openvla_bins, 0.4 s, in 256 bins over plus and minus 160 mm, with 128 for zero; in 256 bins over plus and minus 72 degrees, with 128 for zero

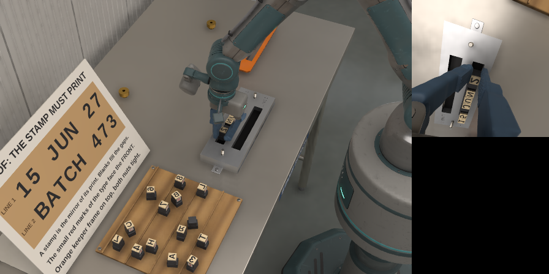R 35 -12 1449, -3 65 76, -91 -33 25, 17. Base. Camera 1129, 0 -66 -76

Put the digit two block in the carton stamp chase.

128 129 130 128 128 128 35 128 128 128
